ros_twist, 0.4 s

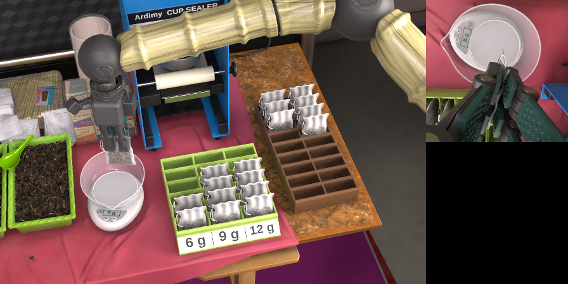R 906 -114 180, 0 0 -100, 43 -90 0, 5. Base. Camera 235 640 1274, 34 -58 -74, -87 -48 -2

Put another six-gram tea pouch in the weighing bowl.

twist: {linear: {x: 0.033, y: 0.033, z: -0.060}, angular: {x: 0.00, y: 0.00, z: -0.03}}
gripper: {position: 0.003}
cmd_vel: {linear: {x: 0.000, y: 0.000}, angular: {z: 0.000}}
